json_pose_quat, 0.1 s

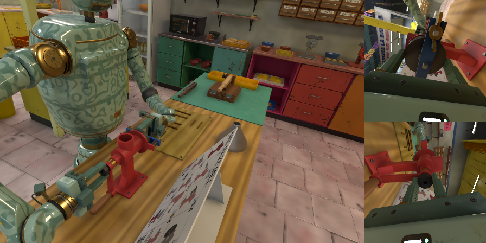R 324 -356 151, 13 99 0, -16 2 99, 31. L 350 -161 150, -12 -99 1, -3 0 -100, 90. Base. Camera 645 -735 622, -21 83 -51, 95 30 10
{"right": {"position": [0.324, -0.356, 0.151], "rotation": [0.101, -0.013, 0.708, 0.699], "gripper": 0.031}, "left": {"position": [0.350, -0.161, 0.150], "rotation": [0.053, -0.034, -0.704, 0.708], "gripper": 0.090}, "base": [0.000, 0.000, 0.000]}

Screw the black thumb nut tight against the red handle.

{"right": {"position": [0.324, -0.355, 0.152], "gripper": 0.055}, "left": {"position": [0.350, -0.162, 0.151], "rotation": [0.056, -0.031, -0.704, 0.707], "gripper": 0.110}}
